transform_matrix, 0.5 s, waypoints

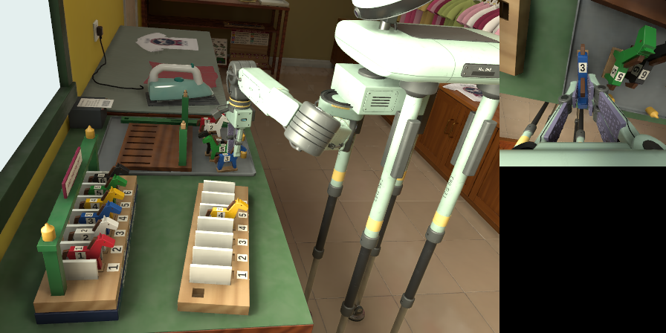R 508 -81 916, 0 0 -100, 17 -98 0, 14. Base. Camera 756 1028 1524, -23 -83 -50, -97 20 10
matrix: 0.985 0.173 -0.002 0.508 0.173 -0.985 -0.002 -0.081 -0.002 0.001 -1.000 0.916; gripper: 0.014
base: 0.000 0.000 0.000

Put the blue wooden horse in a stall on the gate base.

matrix: 0.997 0.071 -0.003 0.530 0.071 -0.997 -0.006 0.025 -0.004 0.006 -1.000 1.014; gripper: 0.007
